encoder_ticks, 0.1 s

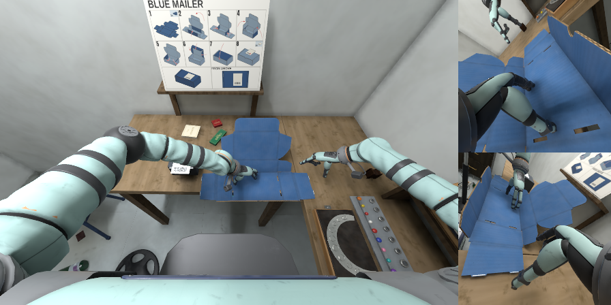R joints 19 64 -32 86 120 -62 -36, 421 -346 83, -8 12 -99, 58 81 5, 61, tips 13 -11 103, 13 89 104, 5 37 63. L joints 72 19 -106 78 61 -19 32, 405 -71 13, 1 -2 -100, -32 95 -2, 81, tips 14 7 103, 18 -88 105, 3 -89 105. Torso joints 359. Base. Head 0 52. Camera 80 -2 661, 59 0 -80, 0 -100 0
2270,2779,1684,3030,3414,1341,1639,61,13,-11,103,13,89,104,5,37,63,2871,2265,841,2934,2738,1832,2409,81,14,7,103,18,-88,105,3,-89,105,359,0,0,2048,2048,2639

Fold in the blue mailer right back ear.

2419,2658,1629,2771,3486,1170,1566,61,13,-10,103,13,89,104,5,37,63,2880,2252,819,2921,2765,1835,2401,68,14,6,103,18,-89,104,5,-79,107,358,0,0,2048,2048,2639
